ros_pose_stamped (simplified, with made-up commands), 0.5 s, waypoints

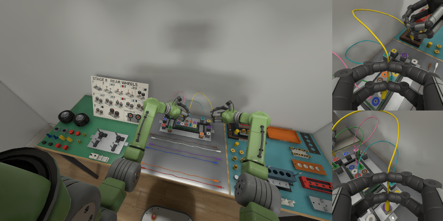R 676 -159 1025, 55 61 -56, 75 -66 2, 0, tips 18 -6 132, 18 6 132, -18 6 132, -18 -8 132. L 638 2 1037, 47 -68 -56, -83 -56 -2, 0, tips 18 5 133, 18 -6 133, -18 -7 133, -18 6 133. Base. Camera 111 16 1631, 65 14 -75, 21 -98 0
right_pose: {position: {x: 0.6763, y: -0.1590, z: 1.0254}, orientation: {x: -0.805, y: -0.367, z: -0.428, w: 0.185}}
right_gripper: {position: 0.0000}
right_thumb: {thumb_x: 0.0182, thumb_y: -0.0058, thumb_z: 0.1320}
right_index: {index_x: 0.0184, index_y: 0.0060, index_z: 0.1317}
right_middle: {middle_x: -0.0184, middle_y: 0.0060, middle_z: 0.1317}
right_ring: {ring_x: -0.0184, ring_y: -0.0075, ring_z: 0.1316}
left_pose: {position: {x: 0.6382, y: 0.0024, z: 1.0366}, orientation: {x: 0.777, y: -0.418, z: 0.418, w: 0.214}}
left_gripper: {position: 0.0000}
left_thumb: {thumb_x: 0.0180, thumb_y: 0.0052, thumb_z: 0.1328}
left_index: {index_x: 0.0184, index_y: -0.0062, index_z: 0.1329}
left_middle: {middle_x: -0.0184, middle_y: -0.0065, middle_z: 0.1327}
left_ring: {ring_x: -0.0184, ring_y: 0.0056, ring_z: 0.1330}
base: {forward: 0.0000, left: 0.0000, turn_left: 0.000}

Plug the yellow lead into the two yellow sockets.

right_pose: {position: {x: 0.7442, y: -0.1447, z: 0.9889}, orientation: {x: -0.796, y: -0.322, z: -0.476, w: 0.191}}
right_thumb: {thumb_x: 0.0182, thumb_y: 0.0017, thumb_z: 0.1265}
right_index: {index_x: 0.0184, index_y: -0.0055, index_z: 0.1242}
right_middle: {middle_x: -0.0184, middle_y: -0.0056, middle_z: 0.1242}
right_ring: {ring_x: -0.0184, ring_y: 0.0040, ring_z: 0.1241}
left_pose: {position: {x: 0.6661, y: -0.0908, z: 0.9888}, orientation: {x: 0.770, y: -0.377, z: 0.463, w: 0.226}}
left_thumb: {thumb_x: 0.0180, thumb_y: -0.0072, thumb_z: 0.1233}
left_index: {index_x: 0.0184, index_y: 0.0123, index_z: 0.1195}
left_middle: {middle_x: -0.0184, middle_y: 0.0120, middle_z: 0.1193}
left_ring: {ring_x: -0.0184, ring_y: -0.0136, ring_z: 0.1197}
base: {forward: -0.0002, left: -0.0001, turn_left: 0.000}
